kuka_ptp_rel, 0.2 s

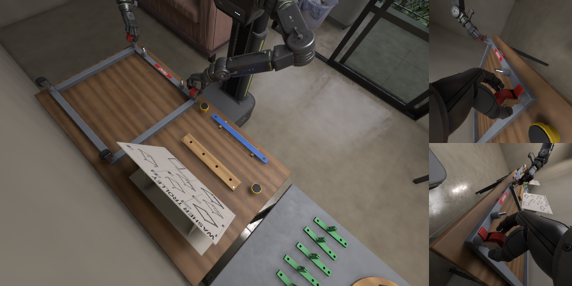R joints 71 78 -89 97 123 -44 -97, 494 -341 884, 40 -1 -92, 5 100 2, 41, tips 12 12 105, 20 66 106, 6 67 106, -8 34 53, -19 33 48. L joints 100 54 -124 111 95 -20 -47, 501 147 886, 40 -1 -92, -3 100 -2, 41, tips 12 -12 105, 20 -66 105, 5 -66 106, -9 -34 53, -19 -33 48. Torso joints 707. Base. Camera 972 631 1671, -38 -26 -89, -69 72 8

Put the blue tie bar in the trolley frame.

R: PTP_REL {A1 2.88, A2 1.13, A3 1.55, A4 3.19, A5 -3.05, A6 -1.46, A7 7.98}
R: GRIP(41.8)
R: SET_index({index_x 0.0, index_y 0.9, index_z 0.0})
R: SET_little({little_x 0.4, little_y 0.0, little_z 1.0})
L: PTP_REL {A1 3.42, A2 1.70, A3 1.24, A4 2.01, A5 0.04, A6 -3.03, A7 4.10}
L: GRIP(41.7)
L: SET_little({little_x 0.6, little_y 0.0, little_z 1.2})
